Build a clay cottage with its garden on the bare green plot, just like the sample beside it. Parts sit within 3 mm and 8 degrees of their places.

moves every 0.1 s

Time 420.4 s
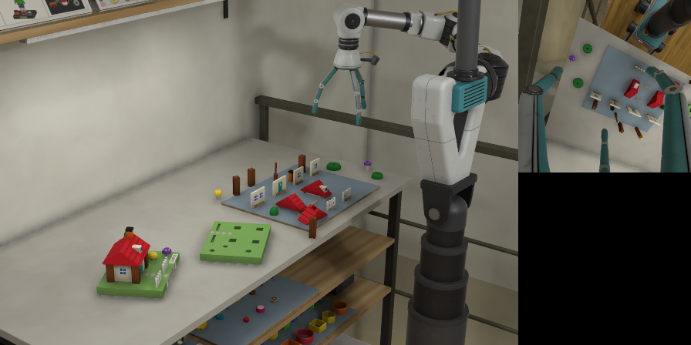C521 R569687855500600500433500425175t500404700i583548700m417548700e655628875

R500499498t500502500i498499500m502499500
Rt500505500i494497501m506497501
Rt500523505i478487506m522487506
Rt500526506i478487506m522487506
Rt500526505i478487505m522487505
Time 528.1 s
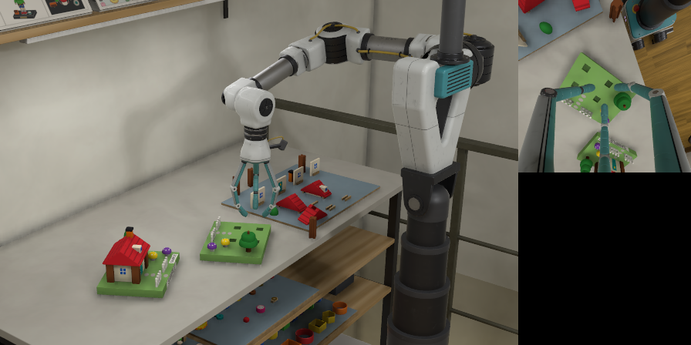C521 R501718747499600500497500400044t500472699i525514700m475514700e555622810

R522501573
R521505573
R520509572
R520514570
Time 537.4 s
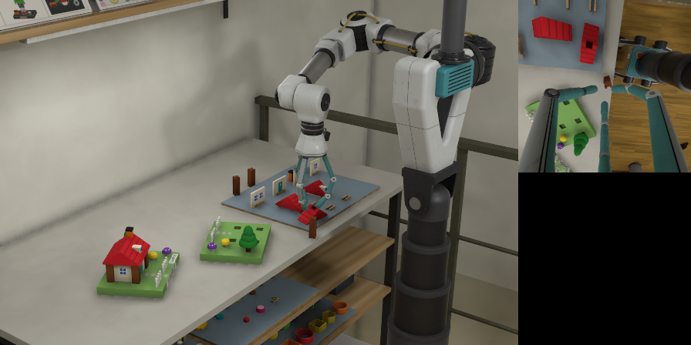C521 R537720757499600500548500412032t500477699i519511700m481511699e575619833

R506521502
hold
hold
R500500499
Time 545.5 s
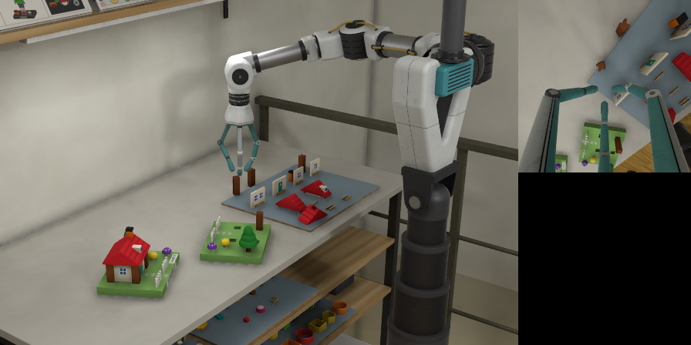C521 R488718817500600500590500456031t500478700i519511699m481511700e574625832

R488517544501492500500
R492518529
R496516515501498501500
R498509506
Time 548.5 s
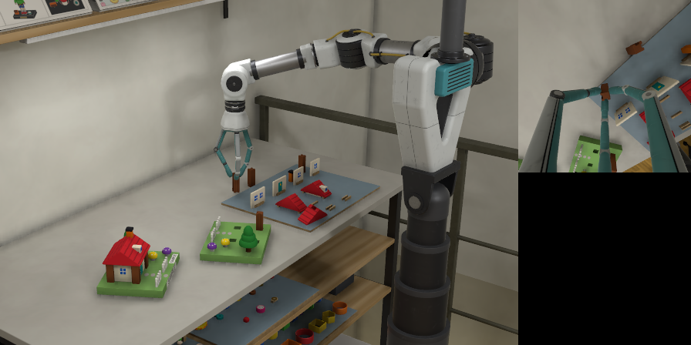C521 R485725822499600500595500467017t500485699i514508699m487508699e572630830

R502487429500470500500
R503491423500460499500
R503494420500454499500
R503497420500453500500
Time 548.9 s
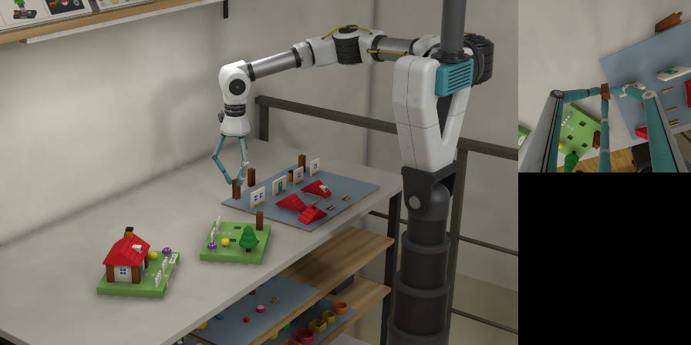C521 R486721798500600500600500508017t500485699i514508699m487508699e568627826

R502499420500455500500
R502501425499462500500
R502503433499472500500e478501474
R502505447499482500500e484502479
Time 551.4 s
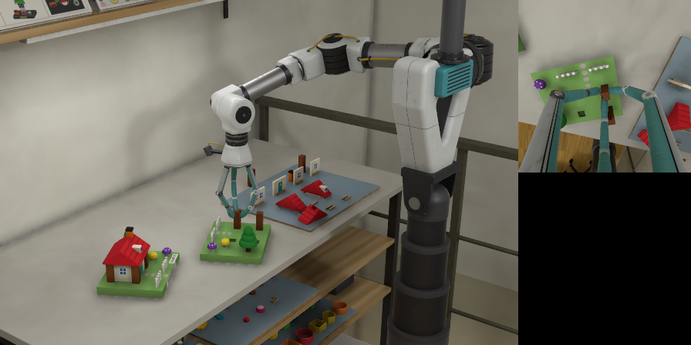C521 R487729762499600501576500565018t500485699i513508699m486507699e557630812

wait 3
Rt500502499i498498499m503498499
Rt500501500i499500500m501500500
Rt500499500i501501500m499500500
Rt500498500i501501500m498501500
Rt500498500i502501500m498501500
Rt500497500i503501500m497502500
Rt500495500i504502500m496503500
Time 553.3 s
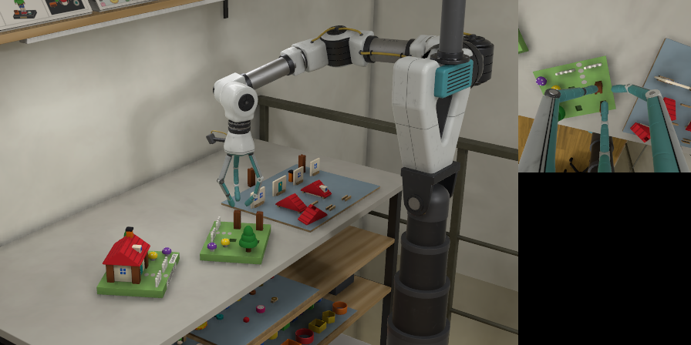C521 R490720767499600501577500564032t500478699i519511700m481511700e560625818

R529489563500507500500
R531496567500509499500
R532498568500510499500
R532499568500512499500
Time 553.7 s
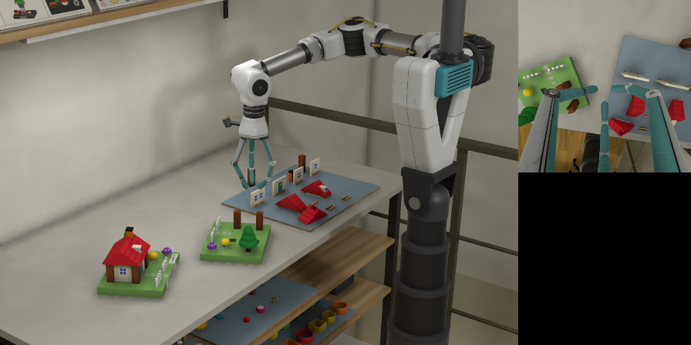C521 R500718790499600501583500556032t500478699i519511700m481511700e575622833

R531499568500513499500
R531499567500514499500
R531499567500515499500e545497526
R531499567500515500500
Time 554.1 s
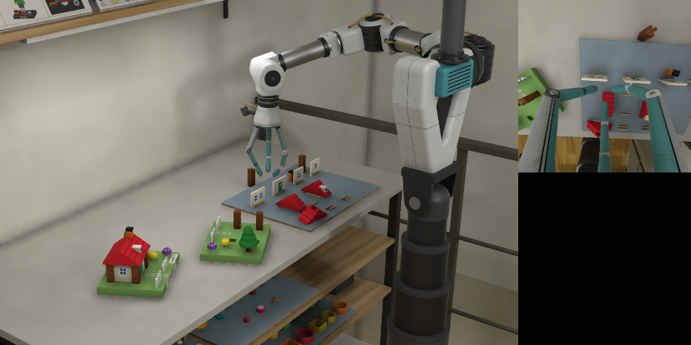C521 R509718811499600501589500545032t500478699i519511700m481511700e591622844

R531499568500515500500
R531500568500514500500
R531501568500514499500
R531502568500513499500
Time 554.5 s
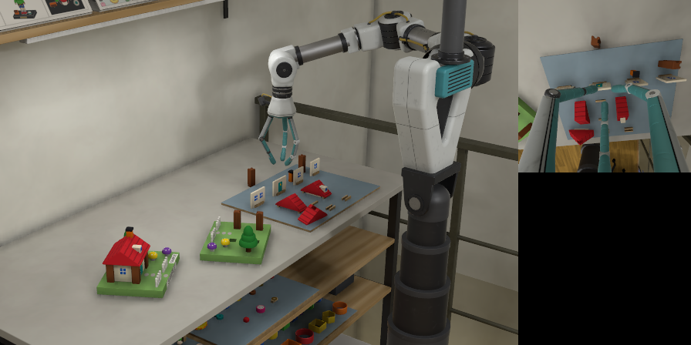C521 R521718837500600500596500527032t500478699i519511700m481511700e606622850

R531503567500511500500
R531505566501509500500e531505508
R530507562501507500500e524506506
R526509555501505500500e517507504
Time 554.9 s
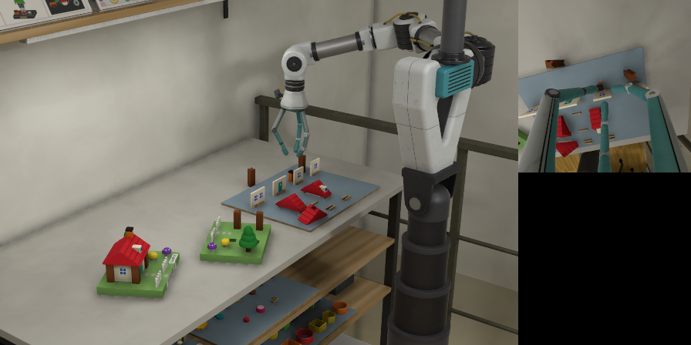C521 R531720860500600500599500515032t500478699i519511700m481511700e617623853

R520511543500504500500e512508502
R514513530
R509512518
hold
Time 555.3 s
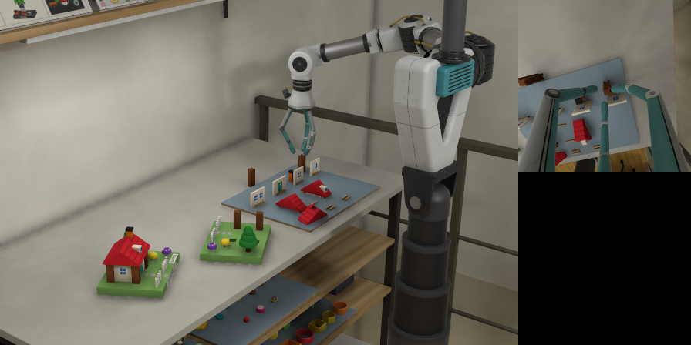C521 R537724873500600499599500512032t500478699i519511700m481511700e620626854

hold
hold
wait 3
R499498498
hold
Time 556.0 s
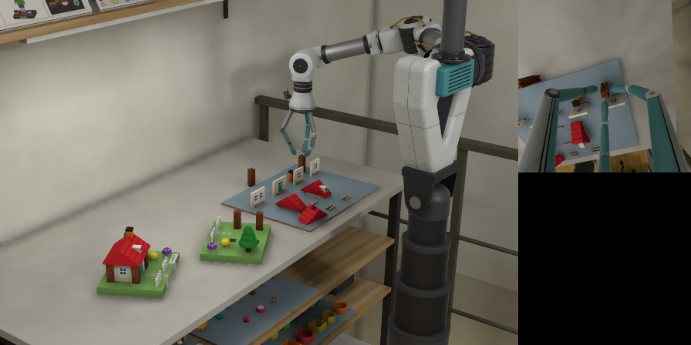C521 R537725874500600500599500511032t500478699i519511700m481511700e620626854

hold
hold
R500503498501501500500
R500507498501502500500
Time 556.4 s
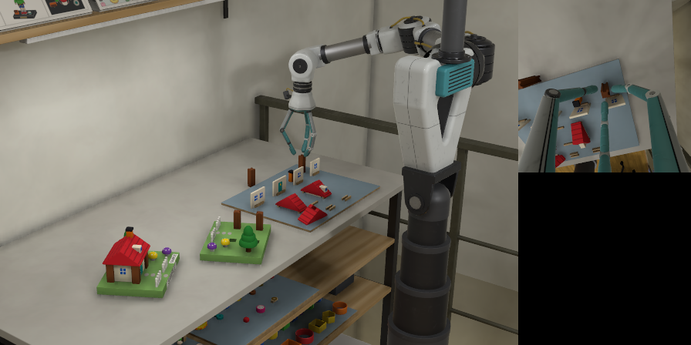C521 R537726874500600500599500511032t500478699i519511700m481511700e620626854

R500511498
R500510498
R501506498
hold
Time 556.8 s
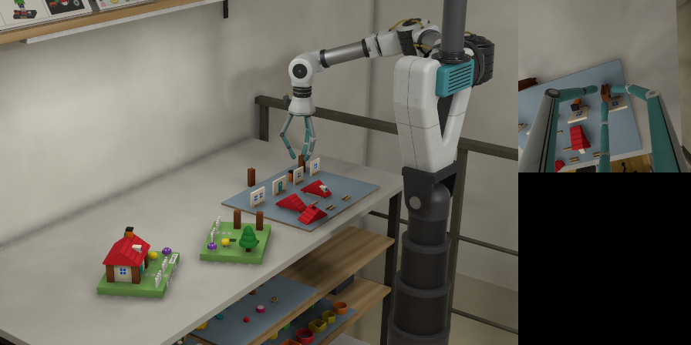C521 R537729874500600501600500510032t500478699i519511700m481511700e619628854

hold
hold
R500499499t500503500i497499500m503498500
Rt500505500i496498500m505497500
Ri496498500
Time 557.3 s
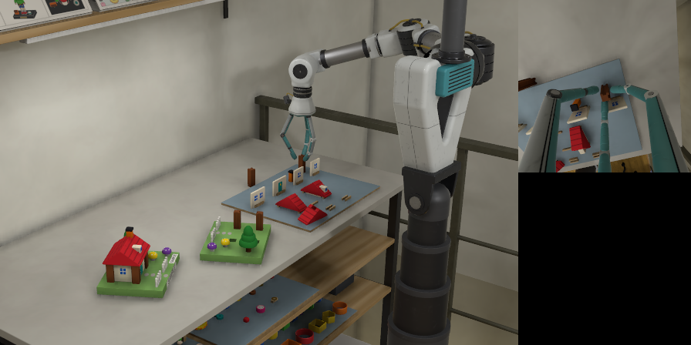C521 R537729874500600501600500510024t500481699i516510700m484509700e620628854

Rt500505500i496497500m505497500
Rt500505500i496497500m505497500
Rt500505500i496497500m505497500
Rt500502499i498499499m503498499
Rt500504498i494497497m506496497
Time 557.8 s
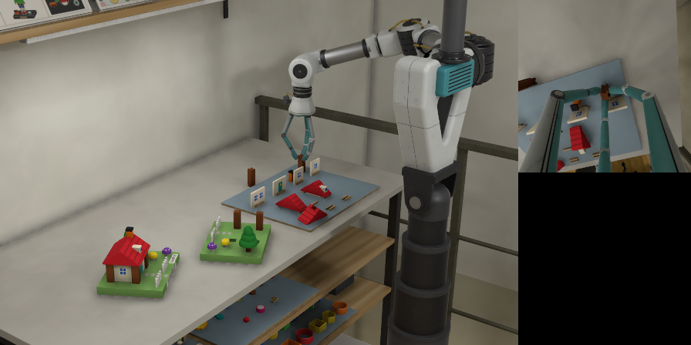C521 R537729874500600501600500510018t500485700i514508700m487508700e620628854

R500497498
R500489497i495497498
R499477495m505497498
R496464486500499500500
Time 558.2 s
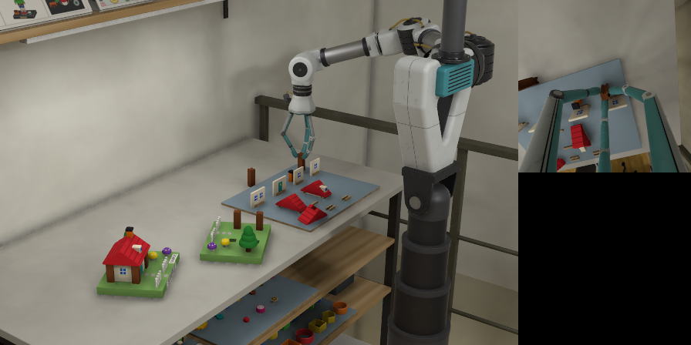C521 R537727873500600501600500510017t500485699i513508699m488507699e620627854

R493455474
R488454457500497500500
R484458444500496500500
R482467434500494499500
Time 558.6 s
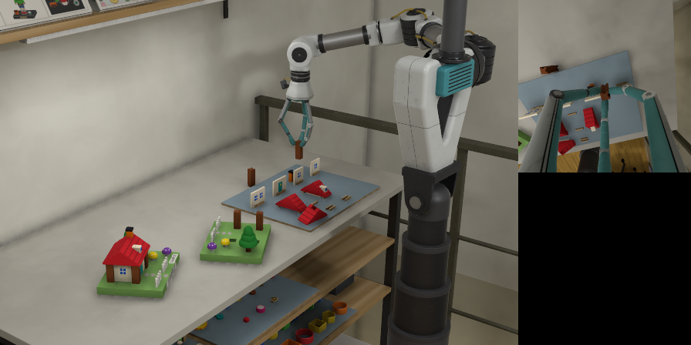C521 R533712862499600501599500513017t500485699i513508699m488507700e621620854

R480474430500493499500
R480481428500492499500
R479485426499491500500
R480489426499490500500
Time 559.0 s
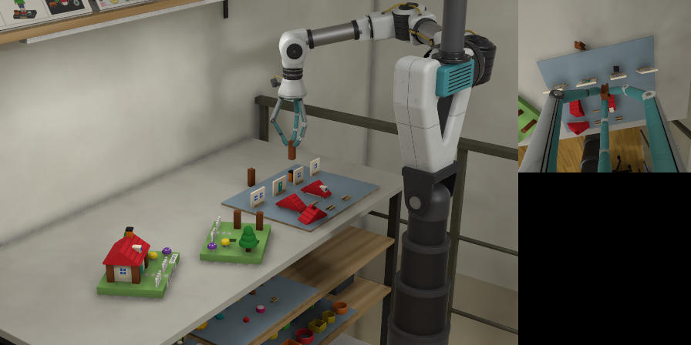C521 R527705838500600501598500521017t500485699i513508699m488507700e613616852

R480491426499489500500
R480494425500489500500
R479495425500489500500
R479497424500489500500
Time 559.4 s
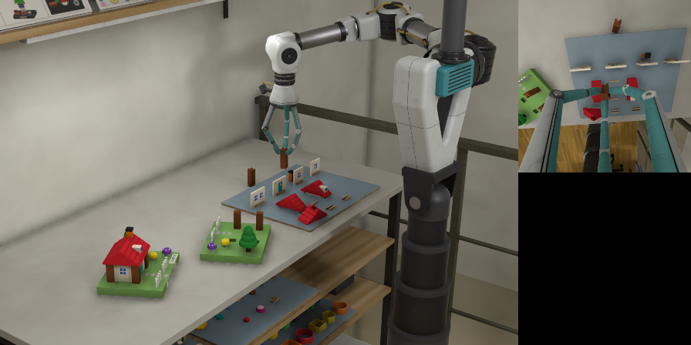C521 R520703813500600501594500534017t500485699i513508699m488507700e600615848

R479498425499489500500
R479500425499489500500
R479502425499489500500
R480504425499490500500i496496499m505496498
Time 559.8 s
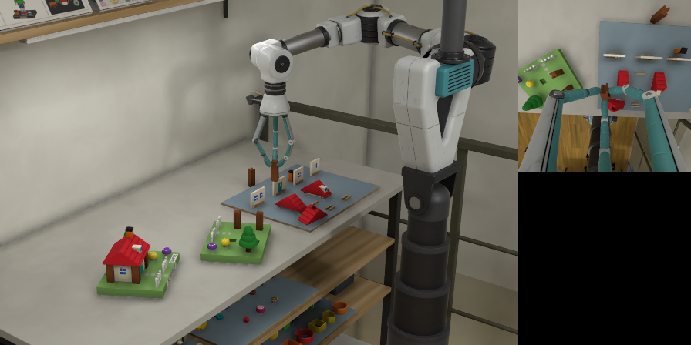C521 R512703788500600501589500546017t500485699i513508699m488507700e583615839

R480507425500490500500e451493461
R480510426500491500500
R480513427500492501500
R481520430499494501500
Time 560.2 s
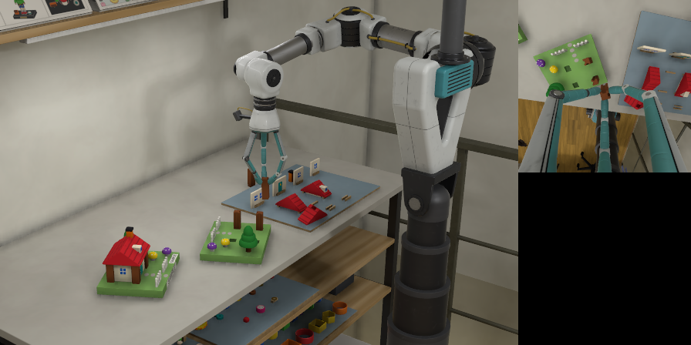C521 R506706763500600501583499555017t500485699i514507699m488507699e566615824

R482526435499495501500
R486532446500496500500
R489535459500497501500
R494533474
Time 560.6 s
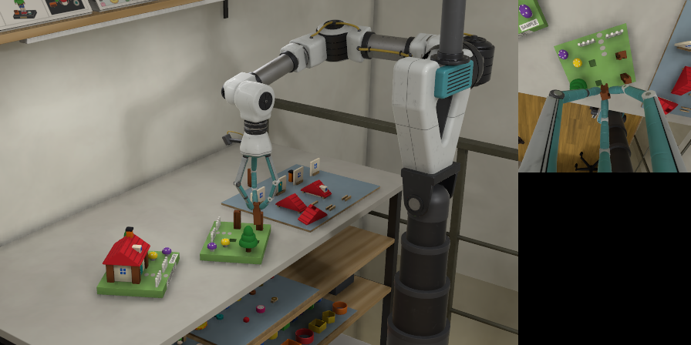C521 R500717743501600501580499559017t500485699i514507699m488507699e555622810

R497527487
R499517495
hold
hold
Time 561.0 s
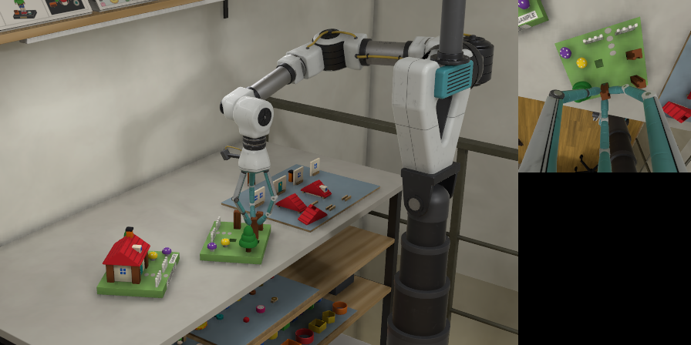C521 R499724740500600500580500560017t500485699i514507699m488507699e553626807

hold
R501499499
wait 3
R501500499i495498498m504495498
hold
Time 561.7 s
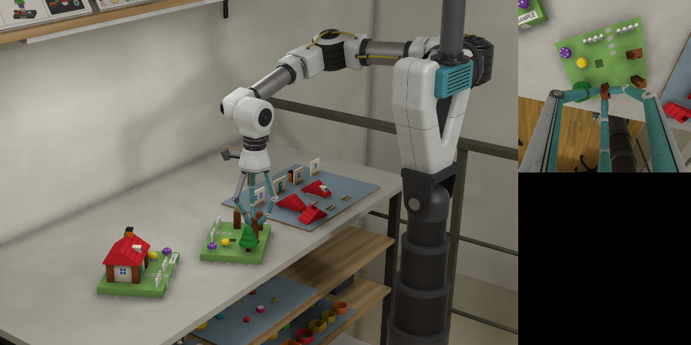C521 R499724740499600500580501560017t500485699i514507699m488507699e553626807

hold
R501500499501500501500
R503500499502501503500
R504501498502502503500i497496499m505497498
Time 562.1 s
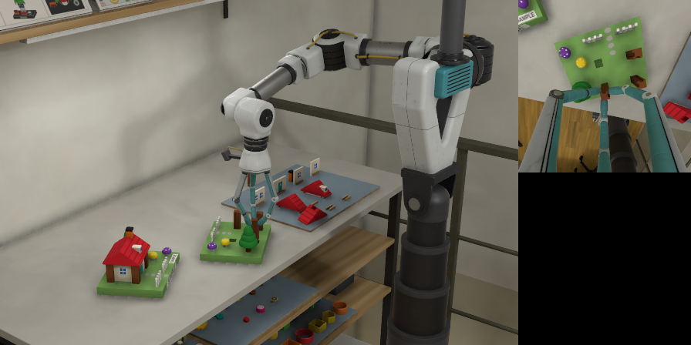C521 R500724740498600501580501560017t500484699i513508699m487506699e553626807

R503502498
R501503498501501501500
R500503499
R500504499
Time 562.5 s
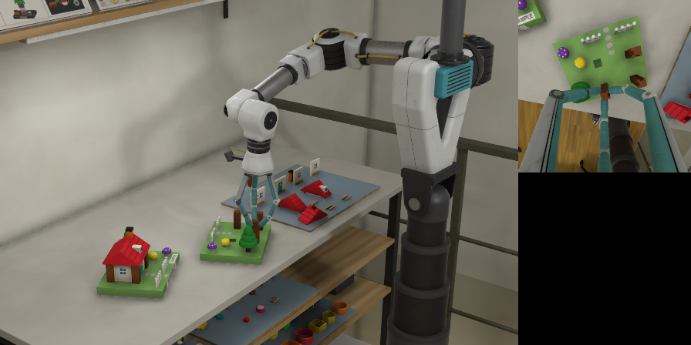C521 R500726740496600502581502559017t500484699i514507699m487507699e553626807

R501505499
R501506499
R500506499
R500506499
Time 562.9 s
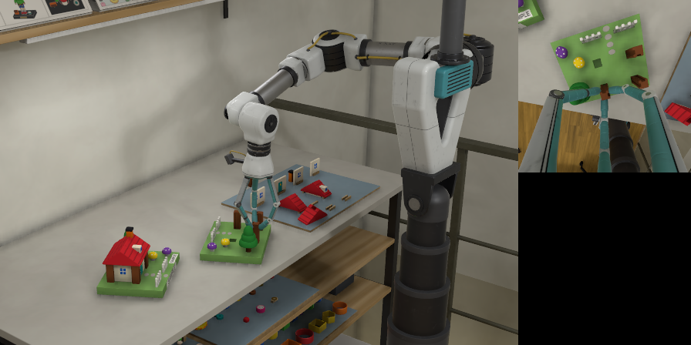C521 R500728740496600502581502559017t500484699i514507699m487507699e553627807

R500504499
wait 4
R500500499
hold
hold
R500501499t500502499i497498499m502498499
Rt500501500i499500500m501500500
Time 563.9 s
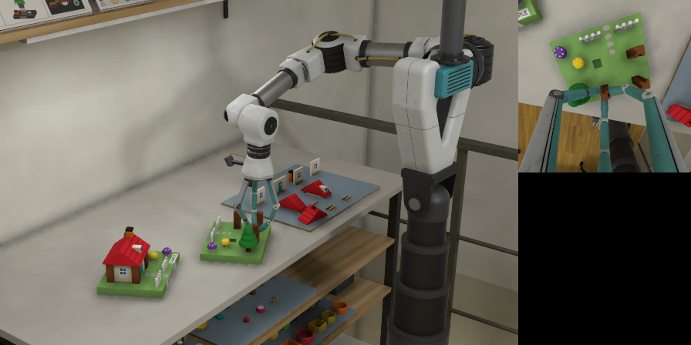C521 R500729740496600502581502559018t500484699i514507699m487507699e553628806

Rt500499500i501500500m499500500
R500500499t500498500i502501500m499501500
Rt500498500i503501500m498501500
Rt500497500m497501500
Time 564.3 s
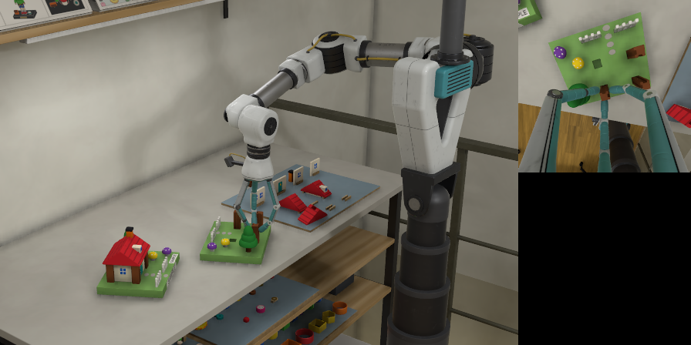C521 R500729740496600502581502559022t500482699i516509699m486508699e553628806

Rt500496500i504502500m495503500
Ri503502500
Rt500498500i502502500
hold
R501495499
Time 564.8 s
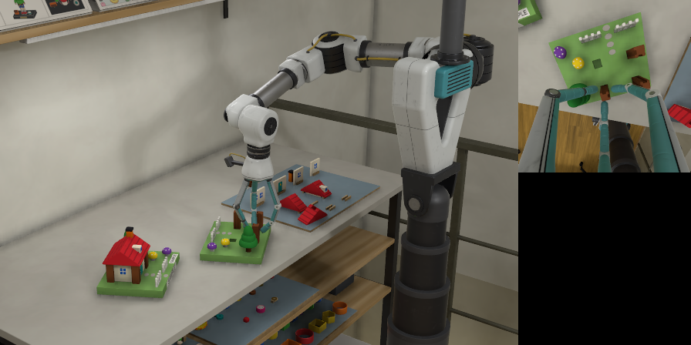C521 R500729740496600502581502559031t500478699i519511700m481511699e553628806

R501485500
R500476508500499500500
R499471524500498500500
R499473543500496500500
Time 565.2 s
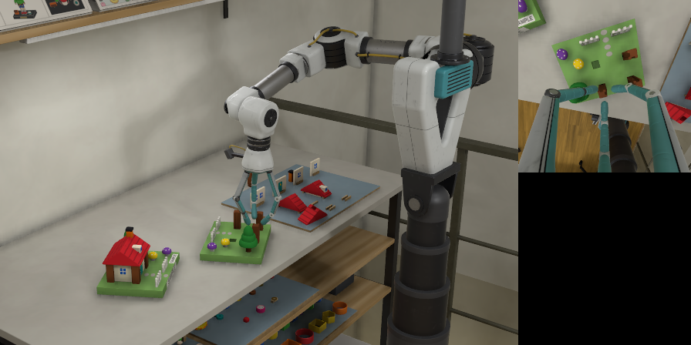C521 R500723743496600502580502559031t500478699i519511700m481511699e555624809

R498478560500493499500
R499484570500489499500
R498490574500485499500
R498493575500482499500
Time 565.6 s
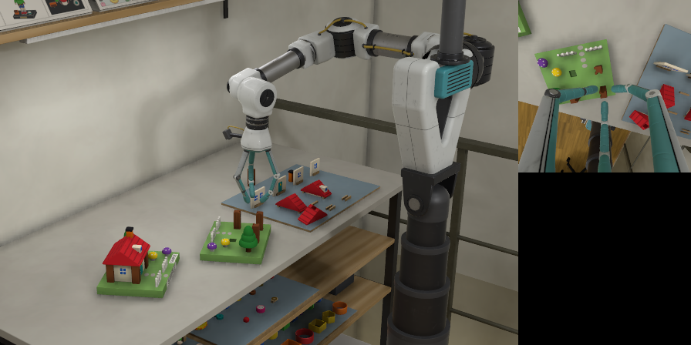C521 R499717765496600502573501568031t500478699i519511700m481511699e565621823

R498496574500480499500
R498497574500479499500
R498499574500478499500
R498500575500478499500
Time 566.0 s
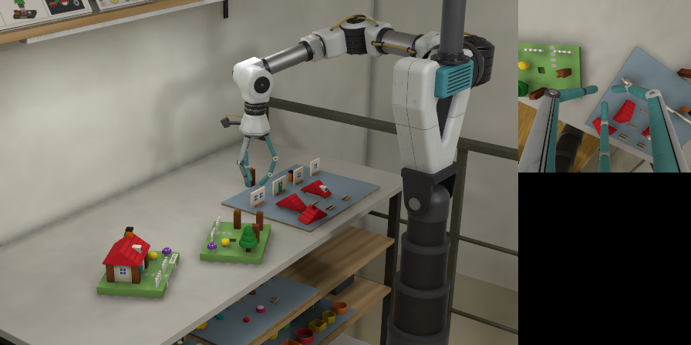C521 R498716791497600500555501584031t500478699i519511700m481511699e575622833

R498501575500478499500
R498502575501478499500
R498504574501479499500
R498506573501481499500
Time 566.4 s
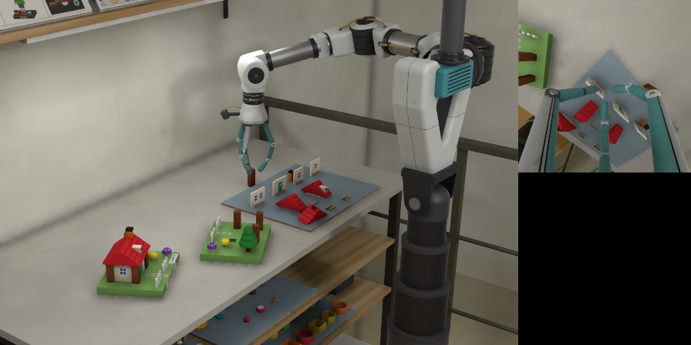C521 R498717817499600500532501595031t500478699i519511700m481511699e583624839

R497509572501484499500
R498512567501487499500
R498516558501491500500
R499518544501494500500
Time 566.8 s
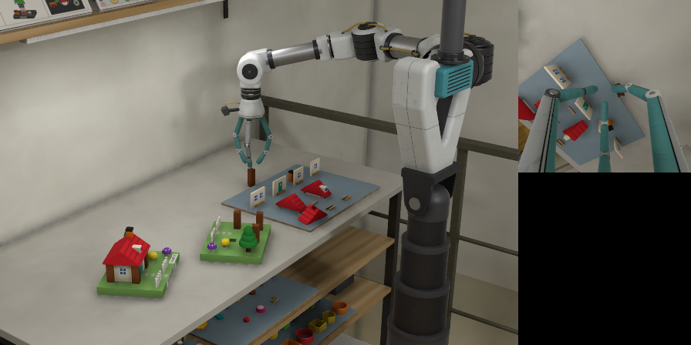C521 R497721840500600499516501599031t500478699i519511700m481511699e584628839

R500520529
R500517515
R500510506
hold
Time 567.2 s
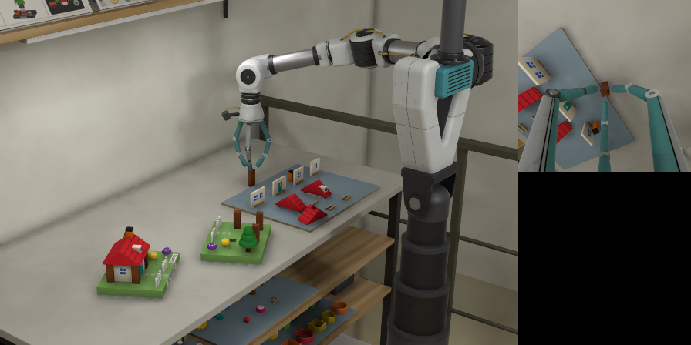C521 R497727849500600500513500599031t500478699i519511700m481511699e583633838

hold
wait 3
R500498498
R500497497
hold
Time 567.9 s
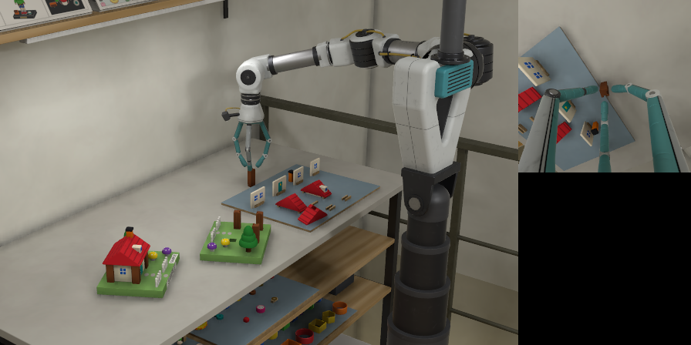C521 R496727849500600500514500599031t500478699i519511700m481511699e583633838

hold
hold
R501503499500499500500
R501508499500498500500
R501511499
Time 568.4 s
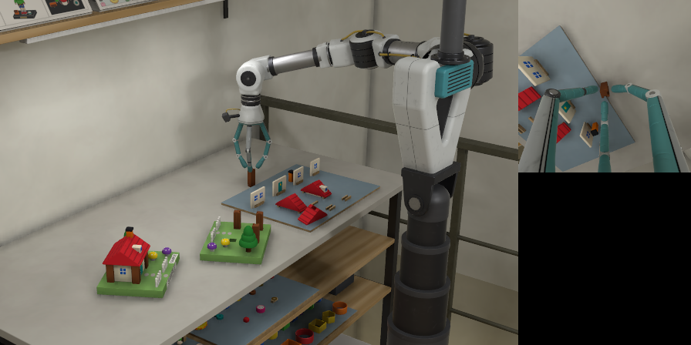C521 R497729849500600500512500599031t500478699i519511700m481511699e583633838

R500510498
R500506498
R500503498
hold
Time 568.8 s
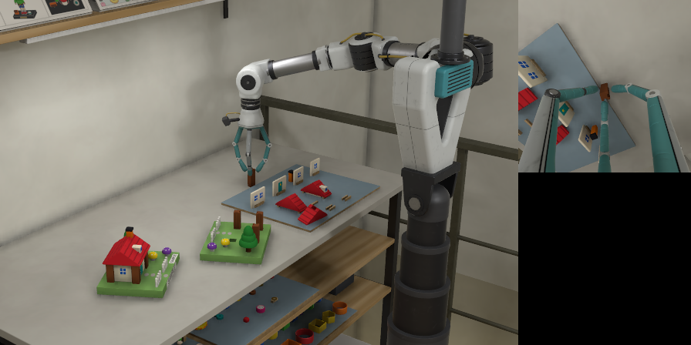C521 R496731848500600500512500599031t500478699i519511700m481511699e582635838

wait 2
Rt500502500i498499500m502499500
Rt500504500i496498500m504498500
Rt500504500i496498500
Rt500504500i496498500m504498500
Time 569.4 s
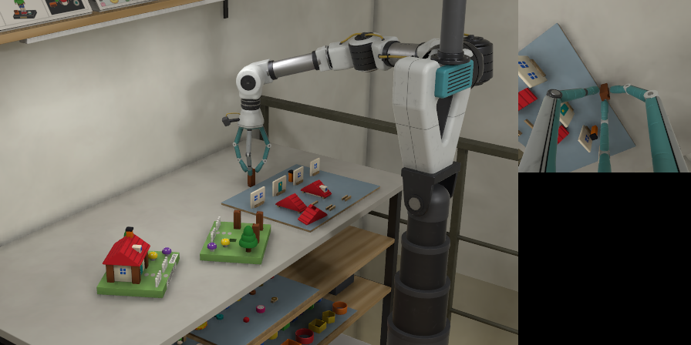C521 R496731848500600500512500599024t500482699i516509699m484509699e582635838

Rt500504500i496498500m504498500
Rt500504500i496498500m504498500
Rt500501500i496497500m500499500
Rt500502499i496498498m504497498
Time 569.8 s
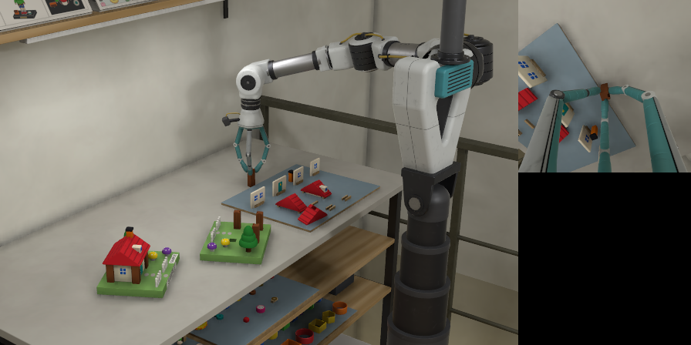C521 R496731848500600500512500599018t500484700i513508700m486508700e582635838

R501497499t500504499i495497498m506496498
R501488498m506497498
R500476496i496497499e500486502
R498461487500502500500
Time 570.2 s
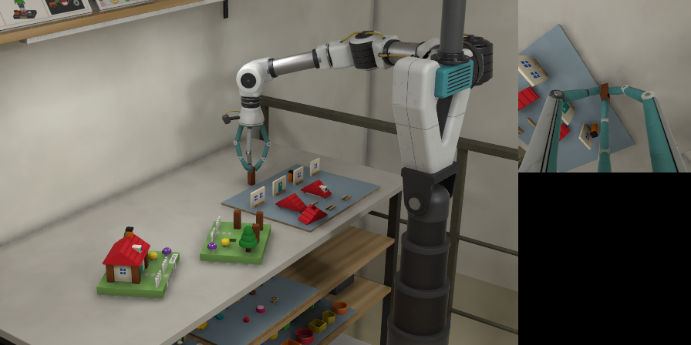C521 R496729848500600500512500599017t500484700i513507699m487508699e583633838

R497451474500503500500
R495451455500507500500
R493458440500510500500
R492468428500514499500
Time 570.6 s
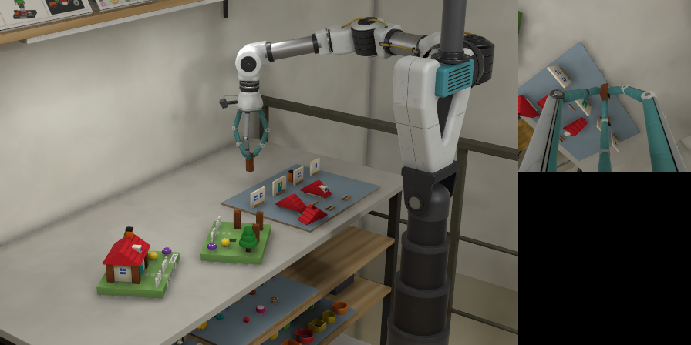C521 R495713836499600500518500598017t500484700i513507700m487508699e583623839

R491477422500516499500
R491484419499518499500
R491489419499520500500
R491493419499522500500e472493477
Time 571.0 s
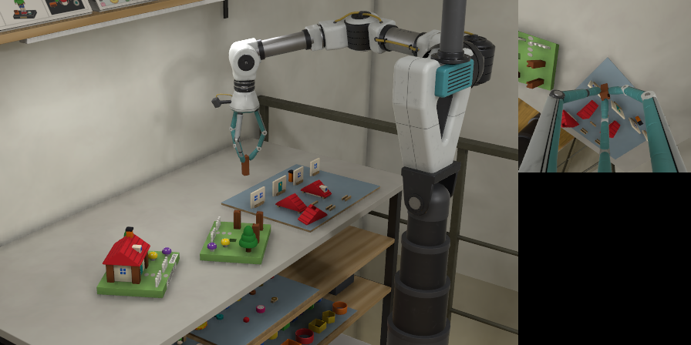C521 R492707810500600500538500593017t500484700i513507700m487508699e576619834

R491496419500522500500
R491499419500522500500
R490500418500522500500
R491504419499521500500i496497498m504496498
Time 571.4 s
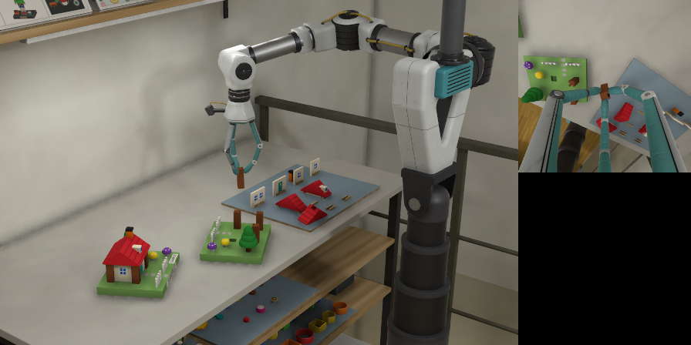C521 R489706783500600500560500580017t500484700i513507700m487508699e566617824

R491508419499520500500
R491515421499517500500
R491521425500514500500
R493529437500510500500
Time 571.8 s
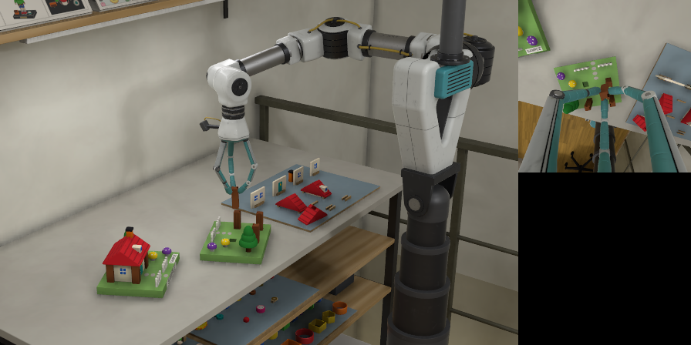C521 R486711756500600500576500565017t500484700i513507699m487507699e555620809

R495534451500507501500
R497533469500504501500
R498528483
R500517493
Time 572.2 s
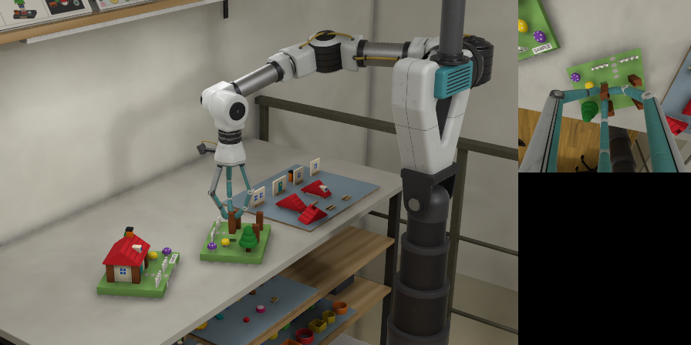C521 R484722743500600500580500560017t500484700i513507699m487507699e549626799

hold
R501501499
hold
hold
hold
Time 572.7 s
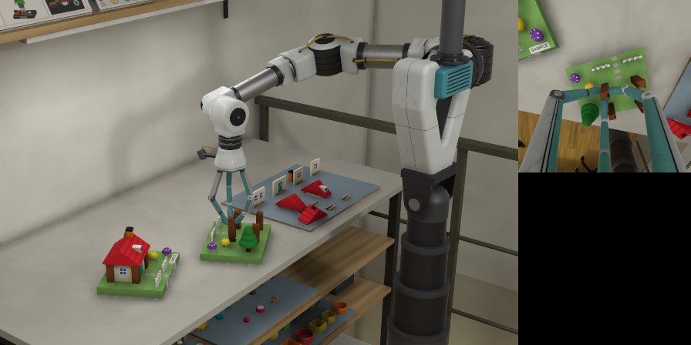C521 R484724743500600500580500560017t500484700i513507699m487507699e549628799

Rt500504498m504497499
R501499500
hold
R501500500
